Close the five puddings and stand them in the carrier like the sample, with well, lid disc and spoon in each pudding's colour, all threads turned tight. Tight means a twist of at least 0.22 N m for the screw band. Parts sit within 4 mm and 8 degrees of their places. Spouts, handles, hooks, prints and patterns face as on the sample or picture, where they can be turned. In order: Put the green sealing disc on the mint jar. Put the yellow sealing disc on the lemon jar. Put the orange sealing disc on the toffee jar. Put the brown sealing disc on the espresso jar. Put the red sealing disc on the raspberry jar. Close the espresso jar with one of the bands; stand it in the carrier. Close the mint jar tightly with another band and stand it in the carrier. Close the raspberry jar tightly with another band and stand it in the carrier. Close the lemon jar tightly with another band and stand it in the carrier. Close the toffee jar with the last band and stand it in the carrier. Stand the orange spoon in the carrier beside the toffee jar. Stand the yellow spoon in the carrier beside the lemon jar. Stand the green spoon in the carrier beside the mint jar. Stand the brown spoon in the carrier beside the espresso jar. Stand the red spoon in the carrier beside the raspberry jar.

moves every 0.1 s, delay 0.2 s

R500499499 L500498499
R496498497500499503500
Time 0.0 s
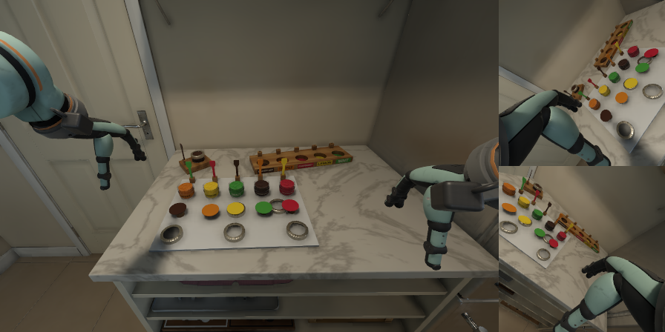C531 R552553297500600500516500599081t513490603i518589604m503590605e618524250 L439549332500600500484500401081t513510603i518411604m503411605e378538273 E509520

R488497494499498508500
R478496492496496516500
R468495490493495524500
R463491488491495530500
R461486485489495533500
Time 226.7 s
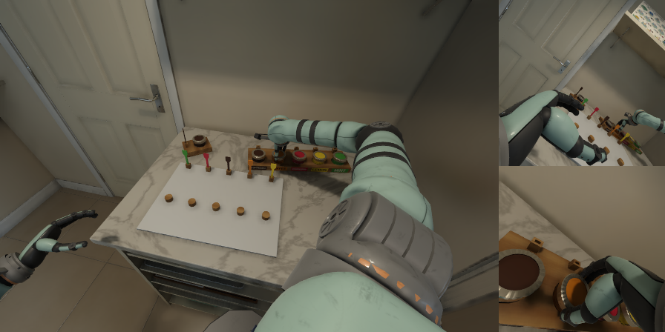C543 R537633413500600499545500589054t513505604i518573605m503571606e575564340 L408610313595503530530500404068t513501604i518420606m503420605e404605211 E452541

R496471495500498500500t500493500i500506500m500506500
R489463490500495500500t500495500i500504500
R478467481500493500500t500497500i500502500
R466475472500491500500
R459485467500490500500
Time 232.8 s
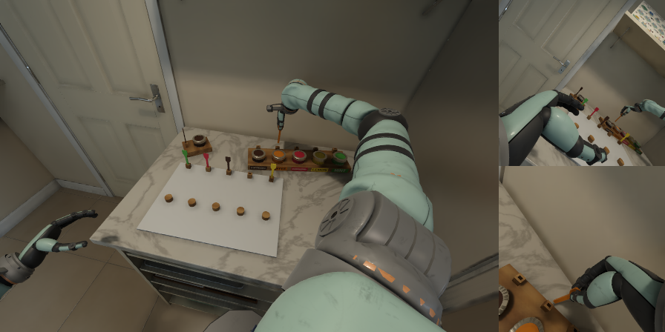C543 R537609429500600498501502600000t513533605i518544605m504543603e574557341 L408610313595503530530500404068t513501604i518420606m503420605e404605211 E452541

R500506498499499500500
R500505498
R500503498
R500502498
hold
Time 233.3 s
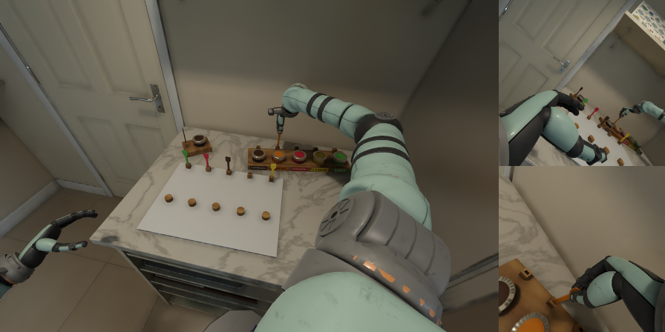C543 R537614428499600495498505600000t513533605i518544605m504543603e573560342 L408610313595503530530500404068t513501604i518420606m503420605e404605211 E452541

hold
hold
R500502499
R500506499
R501507498
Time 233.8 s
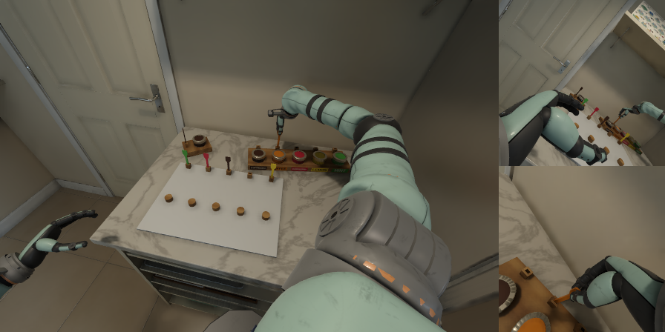C543 R537615428499600495498505600000t513533605i518544605m504543603e573560342 L408610313595503530530500404068t513501604i518420606m503420605e404605211 E452541

R501506498
R500503498
hold
hold
R500497498t500501500i500500499m500500501
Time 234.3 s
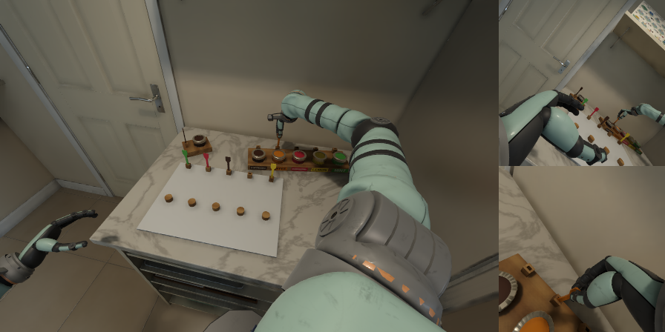C543 R537619428499600495498505600000t513533605i518544605m504543603e572562342 L408610313595503530530500404068t513501604i518420606m503420605e404605211 E452541

Rt500501500i500499500m500499500
R500496499t500499500i500501500m500501500
R500495499t500499499i500501500m500501499
R500488498t500498500i500502500m500503500
R498481496t500498500i500503500m500503500
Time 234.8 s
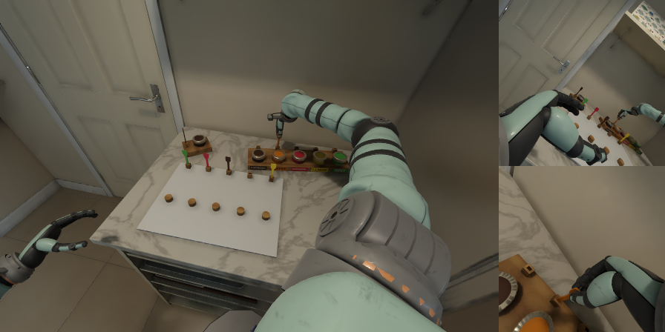C543 R537618428499600495498505600001t513531605i518545605m504544604e572562342 L408610313595503530530500404068t513501604i518420606m503420605e404605211 E452541

R487478488501502500500t500492500i500509501m500509501
R474480477501505500500t500489499i500512500m500513501
R467486463501508500500i500511500
R467492451502509499500
R478497443502509499500t500498500
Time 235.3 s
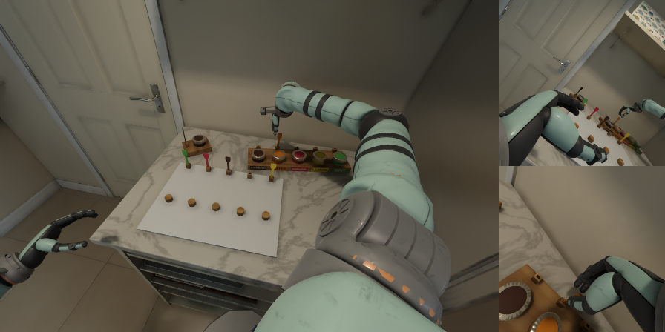C543 R529610422499600496503504600020t513522605i518555605m504555605e574557341 L408610312595503530530500404068t513501604i518420606m503420605e404605211 E452541

R492501439501509500500
R507507441501507500500
R517513447500504500500
R515516464499502500500
R508515482
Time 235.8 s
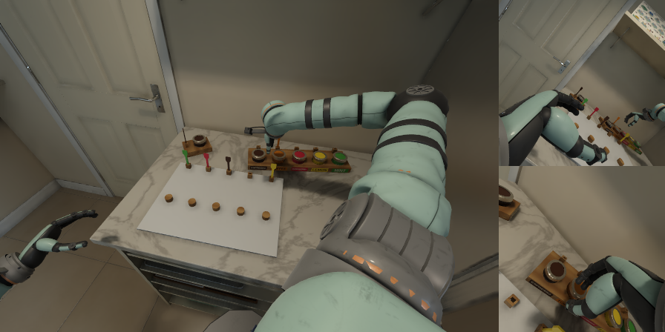C543 R523612392500600501518499598028t513519604i518560605m504559605e581543336 L408610313595503530530500404068t513501604i518420606m503420605e404605211 E452541

R503509493
R501503498
hold
hold
hold
